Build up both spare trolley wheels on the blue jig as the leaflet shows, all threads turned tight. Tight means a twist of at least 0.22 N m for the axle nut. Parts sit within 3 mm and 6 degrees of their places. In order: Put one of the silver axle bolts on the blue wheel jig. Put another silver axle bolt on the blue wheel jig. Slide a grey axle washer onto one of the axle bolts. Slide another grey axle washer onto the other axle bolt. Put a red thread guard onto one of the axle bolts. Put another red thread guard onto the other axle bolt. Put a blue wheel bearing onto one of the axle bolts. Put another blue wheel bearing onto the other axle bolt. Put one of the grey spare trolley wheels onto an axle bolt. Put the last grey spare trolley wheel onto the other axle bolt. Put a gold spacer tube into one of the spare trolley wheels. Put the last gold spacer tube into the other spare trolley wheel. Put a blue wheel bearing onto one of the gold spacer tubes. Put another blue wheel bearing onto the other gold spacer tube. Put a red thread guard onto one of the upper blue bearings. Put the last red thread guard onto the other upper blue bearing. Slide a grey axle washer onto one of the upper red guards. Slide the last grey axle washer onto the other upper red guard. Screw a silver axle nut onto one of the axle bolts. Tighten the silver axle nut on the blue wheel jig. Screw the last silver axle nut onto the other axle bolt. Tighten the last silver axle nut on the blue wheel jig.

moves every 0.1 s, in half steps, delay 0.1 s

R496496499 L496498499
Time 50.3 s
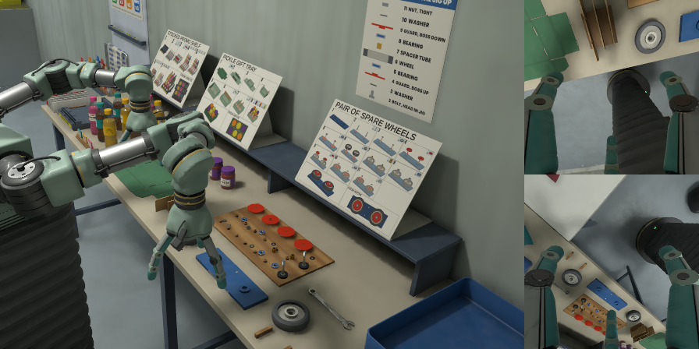C527 R466659455500600500421500561142t500418647i571541647m429541647e456613522 L410668604500600500579500439142t500582647i571459647m429459647e342613624

L489498505
L478498511
L459496523
L441496535
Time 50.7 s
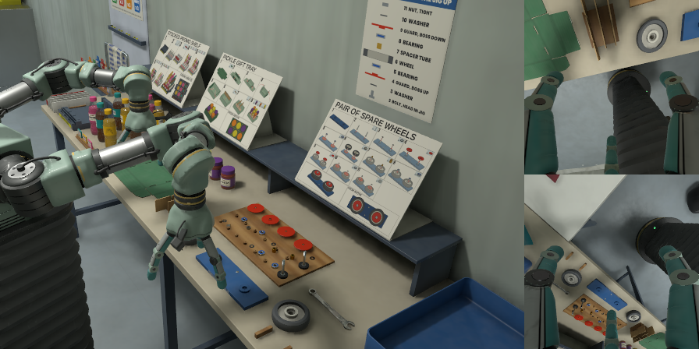C527 R466659455500600500421500561142t500418647i571541647m429541647e456613522 L408668606500600500579500439142t500582647i571459647m429459647e340613626

L419496550
L403498560
L392498567
L388498568
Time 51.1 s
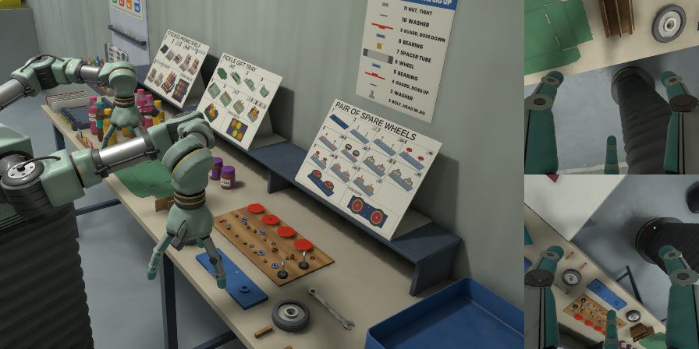C527 R466659455500600500421500561142t500418647i571541647m429541647e456613522 L392668617500600500579500439142t500582647i571459647m429459647e323613635

L388498568
L390498568
L397498563e398508523
L406498558
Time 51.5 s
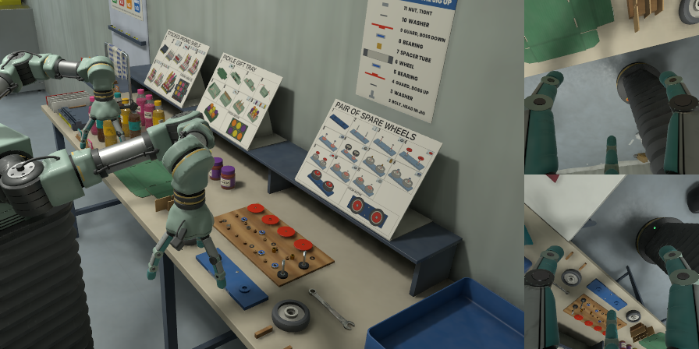C527 R466659455500600500421500561142t500418647i571541647m429541647e456613522 L372668629500600500579500439142t500582647i571459647m429459647e303613641

L423498546
L443498535
L465498520
L483498508
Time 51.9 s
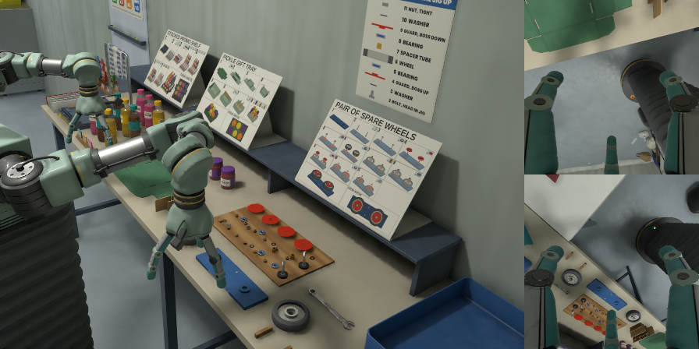C527 R466659455500600500421500561142t500418647i571541647m429541647e456613522 L362668636500600500579500439142t500582647i571459647m429459647e292614643

hold
hold
hold
hold
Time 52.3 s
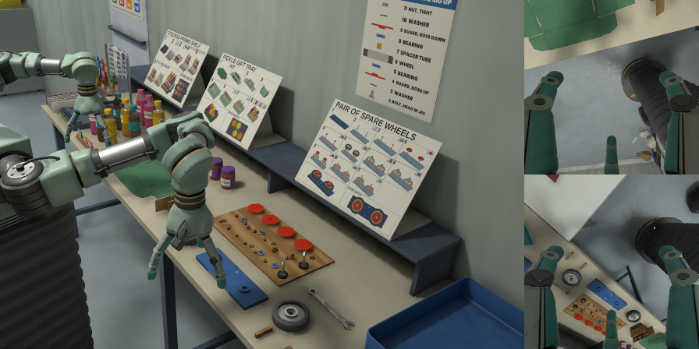C527 R466659455500600500421500561142t500418647i571541647m429541647e456613522 L361668637500600500579500439142t500582647i571459647m429459647e290614643

L496496499
L494494499
hold
L496496497
hold
